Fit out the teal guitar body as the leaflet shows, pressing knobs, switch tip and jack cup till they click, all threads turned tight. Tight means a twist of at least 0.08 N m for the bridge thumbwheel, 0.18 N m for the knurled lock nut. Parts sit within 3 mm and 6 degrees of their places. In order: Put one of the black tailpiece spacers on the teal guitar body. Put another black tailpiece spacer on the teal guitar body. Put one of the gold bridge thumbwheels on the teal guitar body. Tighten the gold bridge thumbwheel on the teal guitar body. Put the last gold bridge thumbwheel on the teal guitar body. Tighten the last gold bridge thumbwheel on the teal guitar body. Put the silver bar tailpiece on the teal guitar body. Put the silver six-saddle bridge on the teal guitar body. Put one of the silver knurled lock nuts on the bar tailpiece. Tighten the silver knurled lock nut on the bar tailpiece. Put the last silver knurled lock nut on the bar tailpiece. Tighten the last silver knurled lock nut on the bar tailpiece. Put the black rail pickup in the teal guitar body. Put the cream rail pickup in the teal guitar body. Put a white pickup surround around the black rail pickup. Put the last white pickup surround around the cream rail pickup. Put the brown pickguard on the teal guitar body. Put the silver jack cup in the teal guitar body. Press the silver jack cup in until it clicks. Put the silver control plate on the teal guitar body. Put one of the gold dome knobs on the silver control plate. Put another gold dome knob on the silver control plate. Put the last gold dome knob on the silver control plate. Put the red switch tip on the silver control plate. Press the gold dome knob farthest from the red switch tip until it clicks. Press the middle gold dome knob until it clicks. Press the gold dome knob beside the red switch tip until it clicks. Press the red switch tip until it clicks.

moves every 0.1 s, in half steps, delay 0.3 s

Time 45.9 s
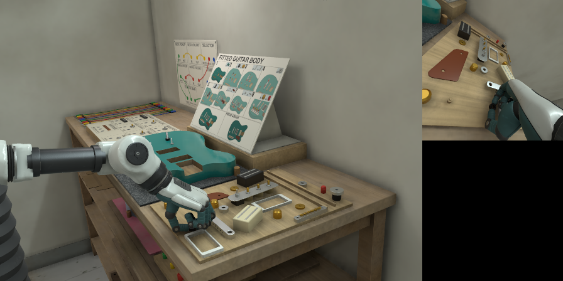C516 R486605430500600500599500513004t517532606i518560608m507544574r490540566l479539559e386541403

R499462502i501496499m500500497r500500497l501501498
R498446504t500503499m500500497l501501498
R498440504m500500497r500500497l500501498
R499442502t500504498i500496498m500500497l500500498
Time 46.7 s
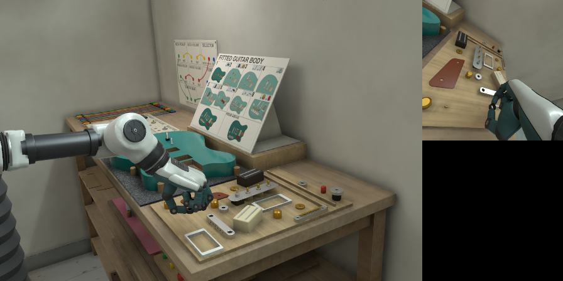C516 R486592430500600500599500513003t518533606i518559608m507544566r491540559l479540554e388533394

R499496502r500502499
hold
B498497506
B496492517
B493487530
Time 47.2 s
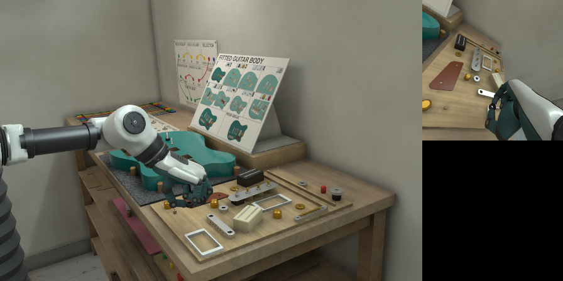C516 R486591430500600500599500513003t518533606i518559608m507545565r490542557l478542552e388533394

B490482542
B487476552
B486472561
B485469569
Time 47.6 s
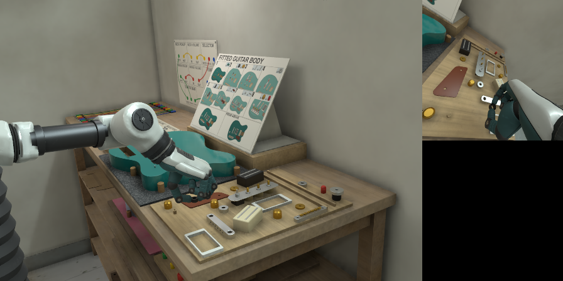C516 R489591436500600500598500519003t518533606i518559608m507545565r490543557l478542552e392533394

B484467573
B483465576
B483465577
B483466576
